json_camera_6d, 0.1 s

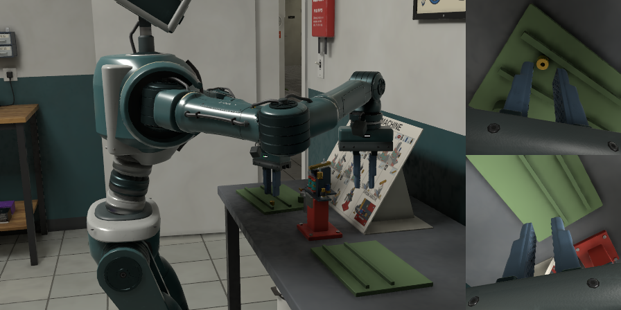R 285 59 1268, 3 98 20, -99 0 14, 18. L 114 104 1703, 3 98 21, -66 -14 73, 23. Base. Camera 1379, -3 -98 -22
{"right": {"position": [0.285, 0.059, 1.268], "rotation": [-0.140, 0.206, -0.969, -0.990, -0.003, 0.142], "gripper": 0.018}, "left": {"position": [0.114, 0.104, 1.703], "rotation": [-0.747, 0.163, -0.645, -0.664, -0.141, 0.734], "gripper": 0.023}, "base": [0.000, 0.000, 0.000]}

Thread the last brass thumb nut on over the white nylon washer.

{"right": {"position": [0.285, 0.059, 1.268], "rotation": [-0.140, 0.206, -0.969, -0.990, -0.003, 0.142], "gripper": 0.018}, "left": {"position": [0.115, 0.118, 1.705], "rotation": [-0.664, 0.179, -0.726, -0.747, -0.121, 0.654], "gripper": 0.023}, "base": [0.000, 0.000, 0.000]}
